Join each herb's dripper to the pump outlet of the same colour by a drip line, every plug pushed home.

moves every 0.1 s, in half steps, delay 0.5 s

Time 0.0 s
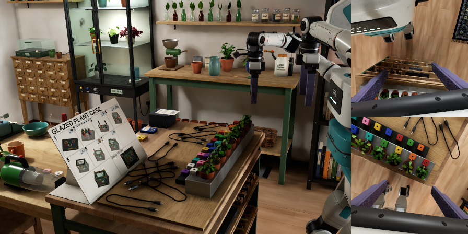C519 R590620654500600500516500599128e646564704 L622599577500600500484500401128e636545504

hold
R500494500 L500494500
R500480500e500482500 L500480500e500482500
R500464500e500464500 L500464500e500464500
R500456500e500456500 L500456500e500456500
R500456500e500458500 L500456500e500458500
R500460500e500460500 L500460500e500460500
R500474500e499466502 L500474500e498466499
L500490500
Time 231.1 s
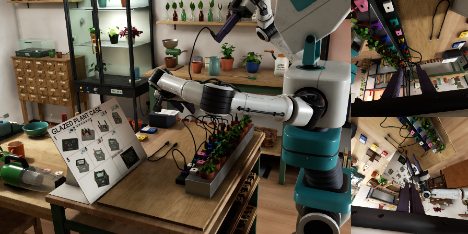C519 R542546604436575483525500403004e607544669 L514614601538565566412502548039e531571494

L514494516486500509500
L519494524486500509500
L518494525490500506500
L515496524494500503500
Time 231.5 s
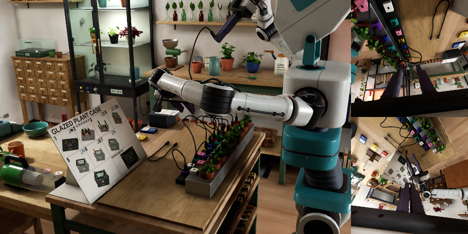C519 R542546604436575483525500403004e607544669 L514614601537566565412502548039e531570495

L511498517
L508500511
L503500506
hold
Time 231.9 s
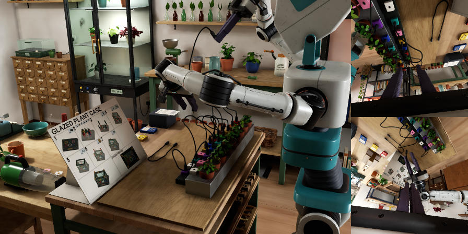C519 R542546604435575483525500403004e607544669 L518613606533574558412501548039e531564500

hold
L498500499502500501460
hold
hold
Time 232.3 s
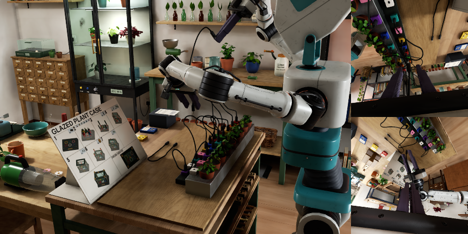C519 R542546604435575483525500403004e607544669 L520613609533575557412501548039e531563502

hold
hold
hold
hold
hold
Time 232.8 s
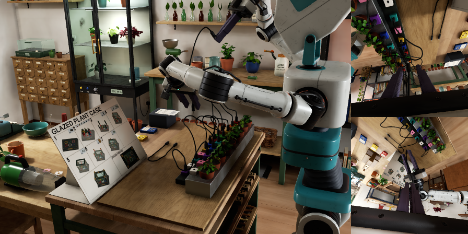C519 R542546604435575483525500403004e607544669 L520613609532575558412501548039e531563502

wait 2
R498508504 L505508498
R498518508 L512520495497500501500
R495532513499500502500 L518538491
R494544520e506528535 L523552490496502503500
R490560527496502503500e511540544 L525566486495502504500
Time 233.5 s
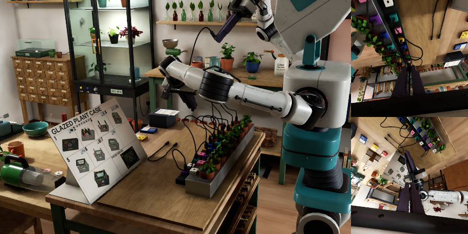C519 R542546604435575483525500403004e607544669 L520613609532575558412501548011e531563502

R489574533496502503500 L523574487494500503500
R488582536496502503500 L516578491494500503500
R488584536495502502500 L509578496494500503500
R488586536495502502500 L504578500496500503500
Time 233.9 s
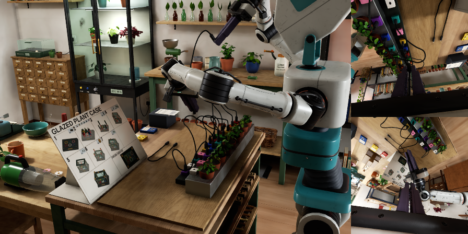C519 R542551606435574483525500403004e607549674 L523619607532576557412501548011e531565500

R487586538496502503500 L502576501496500503500e491518518
R488582536496502503500 L501566503
R489576533496502503500 L502550505
R492566528496502503500 L503532504
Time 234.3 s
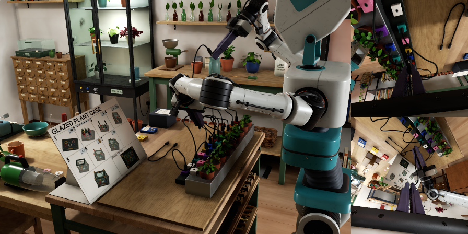C519 R539568614433572482523497403004e610562685 L527635605530579553413500549011e530569499

R493552521 L503516504
R494534515499500502500 L501506503
R497520510
R499510506 L500500500
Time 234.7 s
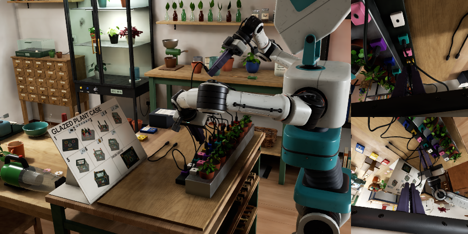C519 R536587622431570480522494403004e616577694 L527651605529581552413500549011e528574502

hold
hold
hold
L501506498
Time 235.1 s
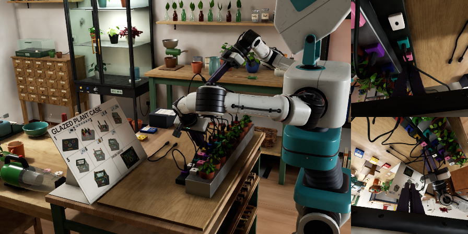C519 R535597626430568480522493403004e620583697 L528654606529581552413500549011e528575503

L501512498
L501514498
L501514498
L500514500
L500512500
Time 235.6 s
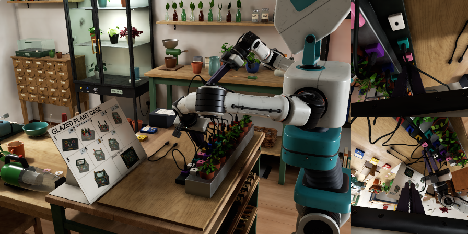C519 R535598627430568480522493403004e620584697 L528655606529581552413500549011e528575503

hold
hold
L500514500497500501500
L500522500
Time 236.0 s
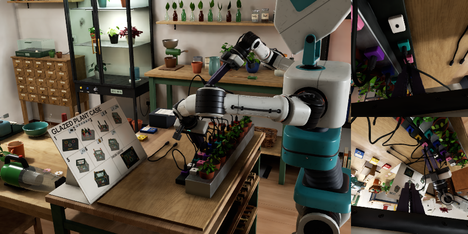C519 R535598627430568480522493403004e620584697 L528657606529581552413500549011e528576503

L500522500
L500522500
L500526500
L500530500
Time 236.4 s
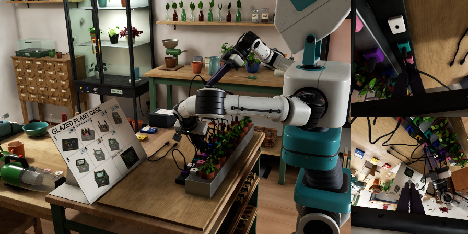C519 R535598627430568480522493403004e620584697 L528658606529580552413500549011e527577503

hold
R497500501
L501514498
L501508498
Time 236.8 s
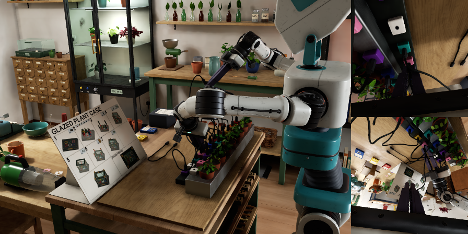C519 R535598626430568480522493403004e620584697 L528659606529580552413500549011e527577504

L501506498
hold
hold
L501502498
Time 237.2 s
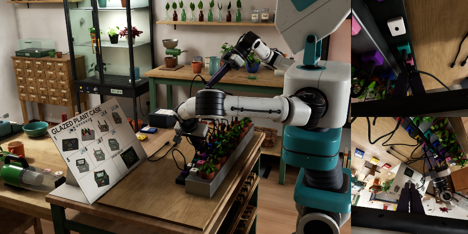C519 R535598626430568480522493403004e620584697 L528660606529581552413500549011e527578504

L501498498498500499510
L501498498498500499509
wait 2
L498498499
L495494497
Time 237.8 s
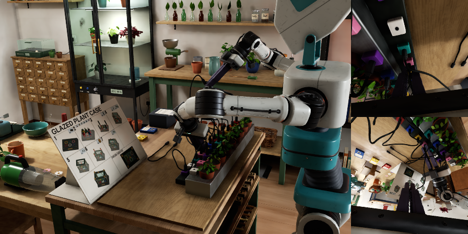C519 R535598627430568480522493403004e620584697 L528660606528581552413500549011e527577504

L495488493
L492474485
L487462477500500500512
L484446471
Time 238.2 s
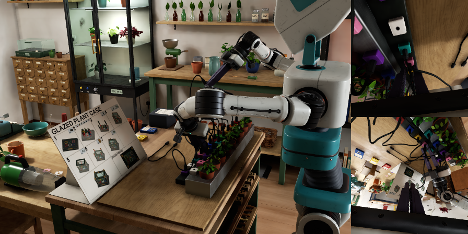C519 R535598627430568480522493403004e620584697 L528660606529581551413500549020e527577504

R500502500499502502500 L483432468498500499500
R497506496496502503500 L484420471492496494500
R492514494494502503500 L486412479485494490500
R483526489489504508500e505520503 L488410496478492486500
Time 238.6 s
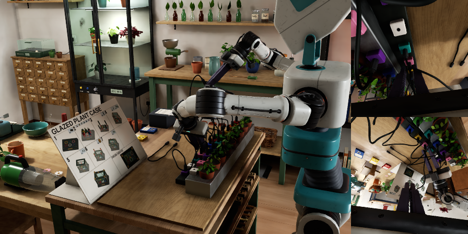C519 R535598627430568480522493403004e620584697 L527655603529581551412500548020e529575500

R475536482485506512500 L490410511471488482500
R471546478478508516500 L488414527469488481500
R466552475475508518500 L486418540469488481500
R470550475475506516500 L488428548472488485500
